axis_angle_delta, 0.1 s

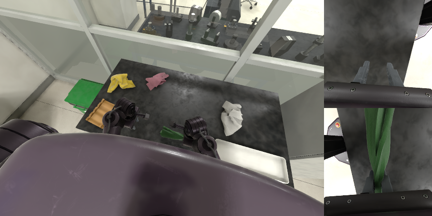R 300 -66 902, 0 0 -100, 100 -3 0, 12. L 317 234 886, 0 0 -100, -100 3 0, 39. Base. Head 15 62. Camera 115 17 1558, 45 12 -88, 26 -97 0

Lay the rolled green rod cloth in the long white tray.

right position: 0.2 -2.8 0.5; rotation: -0.99 0.02 0.13 0.2; gripper: 0.6
left position: 0.0 0.0 0.0
base: 0.0 0.0 0.0
